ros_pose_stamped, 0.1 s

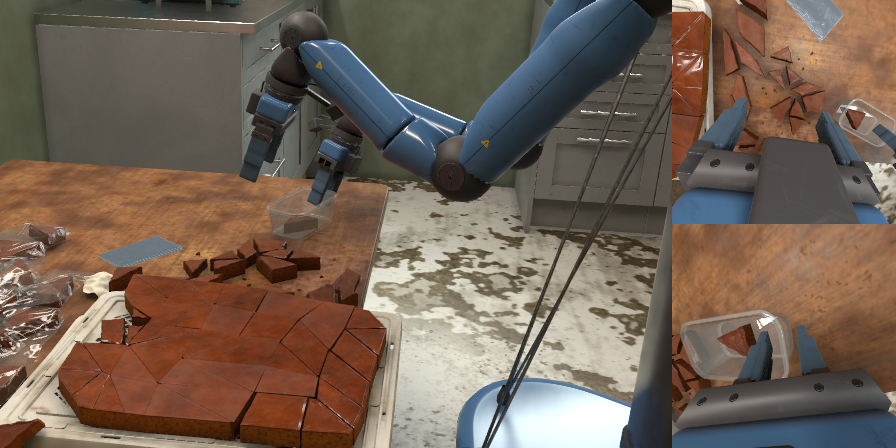R 555 -280 41, 35 17 -92, -34 -89 -30, 34. L 613 32 208, 33 -3 -94, -6 -100 1, 94. Camera 323 1300 609, 12 -92 -36, -99 -13 3
right_pose: {position: {x: 0.5546, y: -0.2797, z: 0.0407}, orientation: {x: -0.960, y: 0.197, z: -0.156, w: 0.122}}
right_gripper: {position: 0.0341}
left_pose: {position: {x: 0.6129, y: 0.0323, z: 0.2084}, orientation: {x: 0.985, y: -0.027, z: 0.170, w: 0.009}}
left_gripper: {position: 0.0940}

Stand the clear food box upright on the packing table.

right_pose: {position: {x: 0.5512, y: -0.2804, z: 0.0523}, orientation: {x: -0.960, y: 0.196, z: -0.157, w: 0.122}}
left_pose: {position: {x: 0.6130, y: 0.0322, z: 0.2084}, orientation: {x: 0.985, y: -0.027, z: 0.170, w: 0.009}}
